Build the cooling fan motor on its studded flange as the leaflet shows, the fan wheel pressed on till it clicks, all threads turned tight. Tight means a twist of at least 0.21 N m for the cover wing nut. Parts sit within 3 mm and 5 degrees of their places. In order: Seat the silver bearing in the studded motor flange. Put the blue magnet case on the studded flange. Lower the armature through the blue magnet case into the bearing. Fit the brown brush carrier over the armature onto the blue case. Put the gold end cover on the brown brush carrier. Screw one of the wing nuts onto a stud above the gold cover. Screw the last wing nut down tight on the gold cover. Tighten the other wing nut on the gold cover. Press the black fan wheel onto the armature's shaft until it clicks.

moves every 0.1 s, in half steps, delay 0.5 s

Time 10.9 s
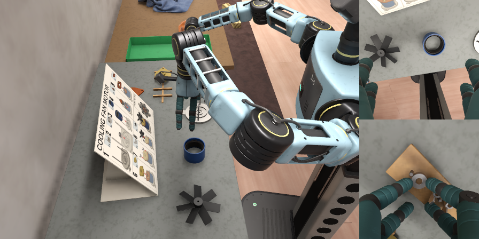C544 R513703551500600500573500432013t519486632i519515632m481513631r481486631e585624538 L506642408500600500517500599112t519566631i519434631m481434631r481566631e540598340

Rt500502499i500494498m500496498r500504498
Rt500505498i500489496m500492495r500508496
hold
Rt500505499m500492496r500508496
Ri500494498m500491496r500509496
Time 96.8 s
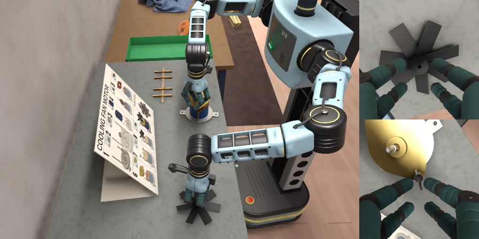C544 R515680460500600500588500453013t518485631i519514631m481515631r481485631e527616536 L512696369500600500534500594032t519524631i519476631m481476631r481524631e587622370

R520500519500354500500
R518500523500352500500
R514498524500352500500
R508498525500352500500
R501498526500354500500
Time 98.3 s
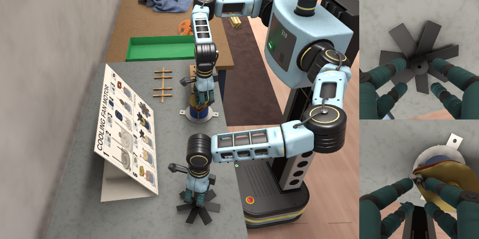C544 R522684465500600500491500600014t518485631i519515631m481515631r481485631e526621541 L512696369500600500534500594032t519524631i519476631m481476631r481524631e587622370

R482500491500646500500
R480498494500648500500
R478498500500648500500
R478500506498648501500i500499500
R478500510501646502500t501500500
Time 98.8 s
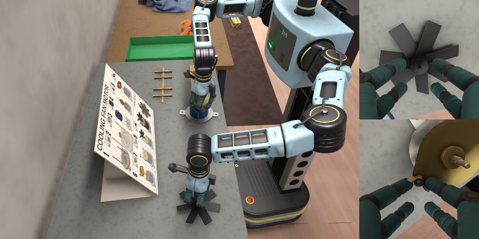C544 R520685460500600500582500557015t518485631i519516631m481515631r481485631e527620536 L512696369500600500534500594032t519524631i519476631m481476631r481524631e587622370

R481500516501646502500i500498500
R485500519500646500500
R488498521498648501500
R494494516498596501500i500498499
R502484504500506500500
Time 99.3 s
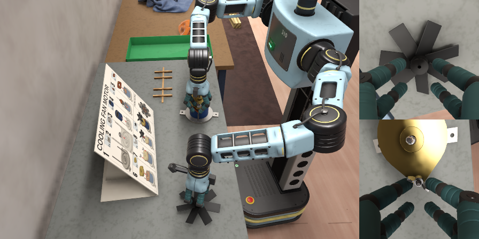C544 R515685460500600500590500456015t518485631i519516631m481515631r481485631e527619535 L512696369500600500534500594032t519524631i519476631m481476631r481524631e587622370

R509476491500422500500t500501500
R515472484500374500500
R517478485500358500500i500500499
R522488490500354500500i500501500
R524494495500354500500
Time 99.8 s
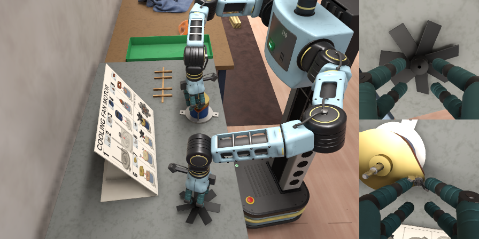C544 R512684463500600500532500405014t519484631i519515631m481515631r481485631e527618538 L512696369500600500534500594032t519524631i519476631m481476631r481524631e587622370

R526498499500354500500
R527498505500354500500
R524498508500352500500
R522500514500352500500
R519500517500352500500
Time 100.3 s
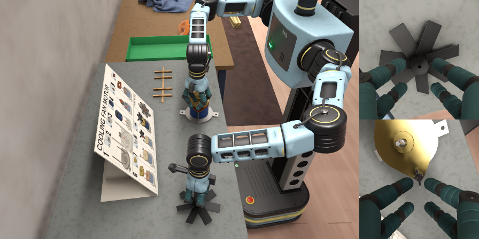C544 R516680460500600500596500473013t519485631i519514630m481515631r481485631e527618535 L512696369500600500534500594032t519524631i519476631m481476631r481524631e587622370

R517500521500354500500
R514498524500354500500
R508498525500354500500
R501498526500352500500
R500506522500378500500
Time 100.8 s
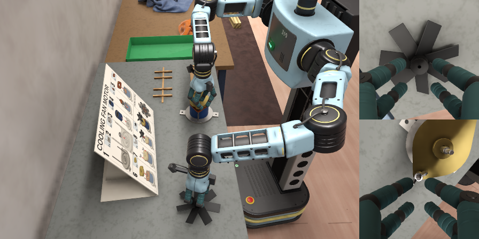C544 R520680461500600500570500571013t519485631i519515631m481515631r481485631e526619537 L512696369500600500534500594032t519524631i519476631m481476631r481524631e587622370

R499520516500424500500
R502528504500492500500
R505524491500560500500e502504486
R505514482500610500500
R501506479500636500500
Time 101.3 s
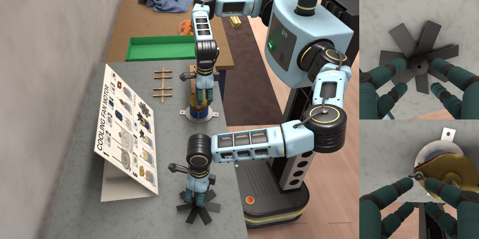C544 R521680466499600500475500597013t519485631i519515631m481515631r481485631e526620542 L512696369500600500534500594032t519524631i519476631m481476631r481524631e587622370

R497502479500644500500t499500500
R493502481500646500500
R488500484498648501500
R485500487498648501500i500499501
R482500491498648501500
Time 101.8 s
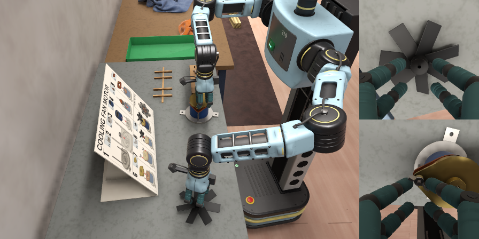C544 R522684464500600501511500599014t519485631i519516631m481515631r481485631e526621540 L513696369500600500534500594032t519524631i519476631m481476631r481524631e587622370

R480500494500648500500t501500500
R478500500500646500500
R478500504500646500500
R478500510500648500500i500499499
R481500516501648502500i500498499
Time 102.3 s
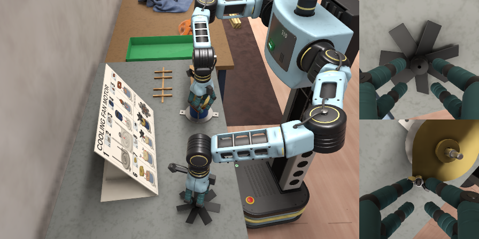C544 R519685460500600500592500538015t518485631i519516632m481515631r481485631e527621536 L512696369500600500534500594032t519524631i519476631m481476631r481524631e587622370

R485500519501648502500
R489498523499646503500
R493498521498622501500
R496500515498576501500
Ri500498499
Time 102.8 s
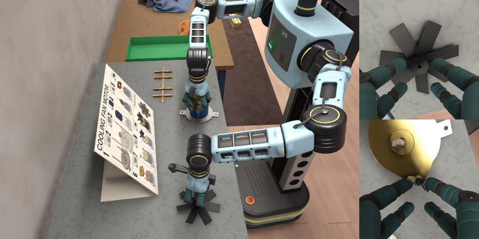C544 R514685460500600500578500438015t519485631i519515632m481515631r481485631e527620536 L512696369500600500534500594032t519524631i519476631m481476631r481524631e587622370

R502500504500510500500
hold
hold
R505488496500452500500
R507478488500406500500
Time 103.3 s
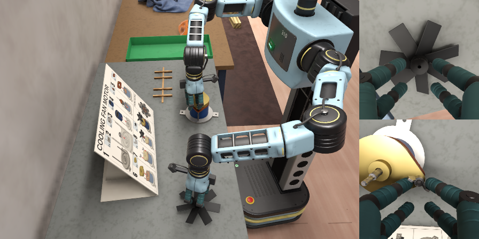C544 R512685464500600500515500401015t519485631i519515631m481515631r481485631e526619538 L513696369500600500534500594032t519524631i519476631m481476631r481524631e587622370

R512472483500370500500
R517476485500358500500i500500499
R521482488500354500500i500501500
R524492491500352500500
R525496497500352500500i500501501
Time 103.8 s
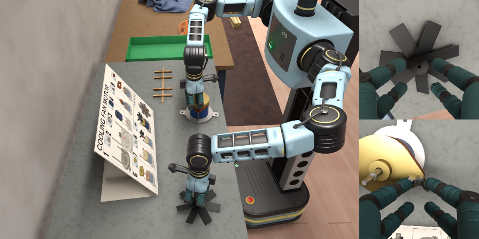C544 R512684463500600500535500406013t519485631i519514631m481515631r481485631e526619538 L512696369500600500534500594032t519524631i519476631m481476631r481524631e587622370

R527498500500352500500
R525498506500354500500
R525500510500354500500
R521500516500354500500
R519500520500352500500
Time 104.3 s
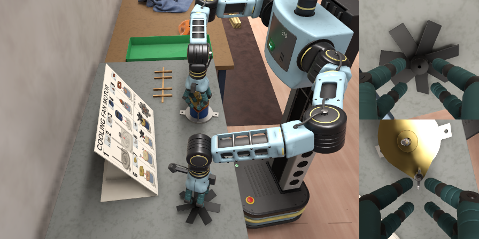C544 R516680460500600500599500483014t519485631i519515631m481515631r481485631e527619535 L512696369500600500534500594032t519524631i519476631m481476631r481524631e587622370

R514498524500352500500
R509498524500352500500
R504498527500354500500
R501502526500362500500
R501514520500400500500
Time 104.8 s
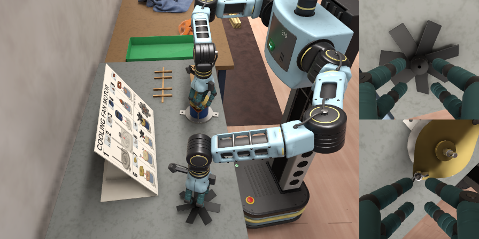C544 R521680461500600500563500578014t519485631i519515631m481515631r481485631e526620538 L512696369500600500534500594032t519524631i519476631m481476631r481524631e587622370

R501524511500454500500
R503526496500528500500
R503520488500588500500e502504481
R504510480500626500500e504496476
R500504478500642500500
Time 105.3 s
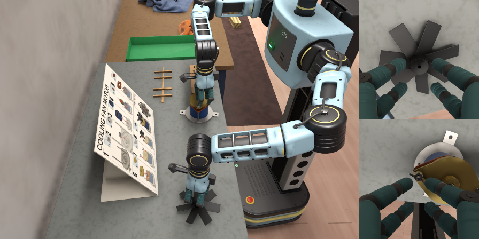C544 R522681466500600500469500595014t519485631i519515631m481515631r481485631e526622543 L512696369500600500534500594032t519524631i519476631m481476631r481524631e587622370

R495502480500646500500
R491500482500646500500
R486500485500646500500
R483500488498648501500
R479500493498648501500
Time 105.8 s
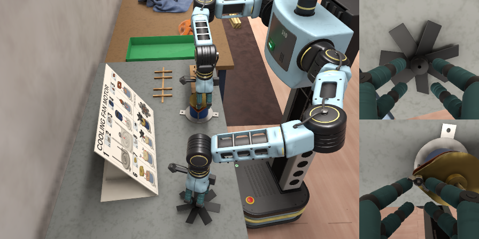C544 R522685463500600500522500598015t519485631i519516631m481515631r481485631e526622540 L513696369500600500534500594032t519524631i519476631m481476631r481524631e587623370

R479500497500648500500t499501500
R478500504500646500500i500499500
R479500508500646500500
R480498514501648502500
R484498517501648502500i500498499
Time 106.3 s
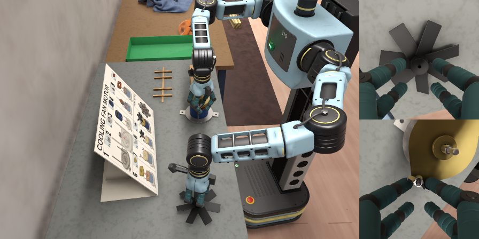C544 R518685460500600500596500528015t519485631i519516631m481515631r481485631e527622536 L512696369500600500534500594032t519524631i519476631m481476631r481524631e587623370

R485500520500648500500t501501499
R491500522498640501500
R495498518498600501500i500498499
R499498512
R501498506500520500500
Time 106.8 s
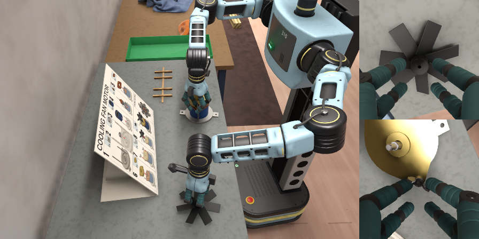C544 R514685461500600501571500430015t518485631i519516632m481515631r481485631e527621536 L512696369500600500534500594032t519524631i519476631m481476631r481524631e587623370

Ri500497499
hold
hold
R501498502500490500500
R501492502500482500500t501495501i500502500m500505500r500495500
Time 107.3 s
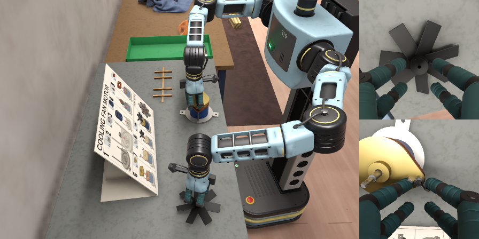C544 R512685464500600500514500401014t518485631i519516631m481515631r481485631e526620539 L512696369500600500534500594032t519524631i519476631m481476631r481524631e587623370

R501472502500482500500t501494501i500503500
R503448505500486500500i500504500
R502430514500484500500t499498500
R504424531500472500500i500502500
R506442568500438500500
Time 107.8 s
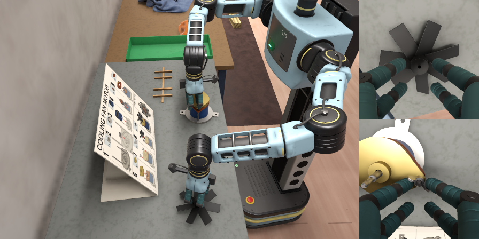C544 R512685463500600500517500402015t519485631i519516631m481515631r481485631e526620539 L512696369500600500534500594032t519524631i519476631m481476631r481524631e587623370

R509466602500406500500
R511490628500382500500
R511504639502370499500
R511518639502366499500
R512530636502366499500
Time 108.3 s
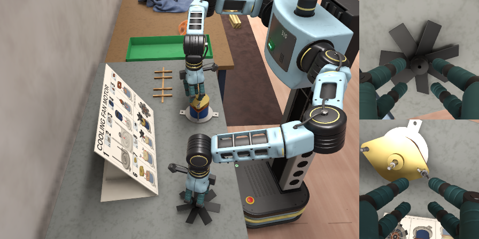C544 R512672468500600500536500407024t518480631i519520631m481520631r481480631e526615544 L512696369500600500534500594032t519524631i519476631m481476631r481524631e587623370

R512542632502366499500e539526621
R511548633502366499500e548522612
R511552633502366499500
R511552633503368501500
R512552632503368501500
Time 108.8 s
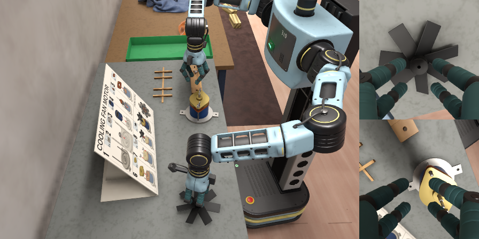C544 R514673495499600499596500471024t518480631i519520631m481520631r481480631e529617571 L512696369500600500534500594032t519524631i519476631m481476631r481524631e587623370

R513552629503368501500
R512550625502370499500
R511548619502378499500
R508538600502398499500
R508530576502422499500
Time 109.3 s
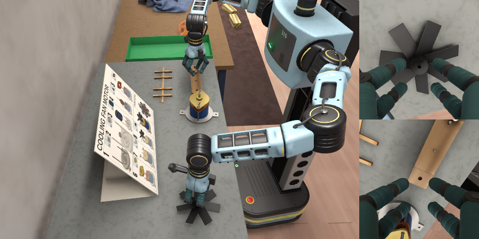C544 R516684522500600499579501562024t518480631i519520631m481520631r481480631e541623595 L512696369500600500534500594032t519524631i519476631m481476631r481524631e587623370

R506516544503452501500
R503508521501476502500
hold
R501500502500498500500
hold
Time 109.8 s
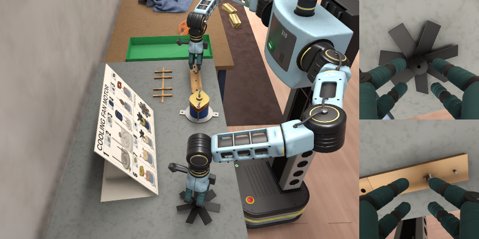C544 R518693545500600500509500600024t518480631i519520631m481520631r481480631e558627609 L513696369500600500534500594032t519524631i519476631m481476631r481524631e587623370

hold
R502520499500492500500
R502538499500484500500e488502493
R502548499500484500500
R502542499
